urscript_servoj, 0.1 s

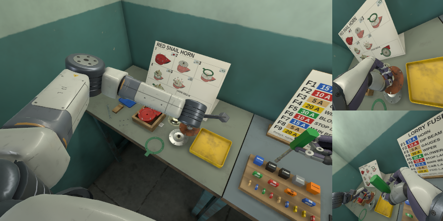R joints 57 87 -81 121 10 11 141, 475 -220 261, 8 95 -31, 100 -8 0, 11, tips 15 28 124, 15 64 125, 7 45 63, -10 43 56, -22 42 51. L joints 81 32 -105 111 39 -84 107, 531 102 104, 0 0 -100, -95 -30 0, 4, tips 15 -37 124, 24 -56 125, 7 -56 125, -10 -43 56, -22 -42 51. Torso joints 776. Base. Head 24 48. Camera 122 32 645, 61 27 -74, 41 -91 0
servoj([0.9940, 1.5228, -1.4113, 2.1187, 0.1802, 0.1948, 2.4671]) # right
rq_move(225) # right
set_thumb([0.015, 0.028, 0.124]) # right
set_index([0.015, 0.064, 0.125]) # right
set_middle([0.007, 0.045, 0.063]) # right
set_ring([-0.010, 0.043, 0.056]) # right
set_little([-0.022, 0.042, 0.051]) # right
servoj([1.4213, 0.5522, -1.8270, 1.9383, 0.6849, -1.4660, 1.8653]) # left
rq_move(244) # left
set_thumb([0.015, -0.037, 0.124]) # left
set_index([0.024, -0.056, 0.125]) # left
set_middle([0.007, -0.056, 0.125]) # left
set_ring([-0.010, -0.043, 0.056]) # left
set_little([-0.022, -0.042, 0.051]) # left
set_torso([0.776])
set_base([0.000, 0.000, 0.0000])
set_head([0.4197, 0.8375])

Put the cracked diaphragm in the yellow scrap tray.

servoj([0.9930, 1.5235, -1.4106, 2.1185, 0.1824, 0.1960, 2.4651]) # right
rq_move(255) # right
set_thumb([0.017, 0.041, 0.121]) # right
set_index([0.017, 0.052, 0.122]) # right
set_little([-0.022, 0.042, 0.050]) # right
servoj([1.4060, 0.3987, -1.8154, 1.8687, 0.7047, -1.5231, 1.9139]) # left
rq_move(255) # left
set_thumb([0.016, -0.047, 0.121]) # left
set_index([0.023, -0.051, 0.124]) # left
set_middle([0.006, -0.050, 0.123]) # left
set_ring([-0.011, -0.042, 0.056]) # left
set_little([-0.021, -0.041, 0.052]) # left
set_base([0.000, 0.000, -0.0004])
set_head([0.4180, 0.8374])
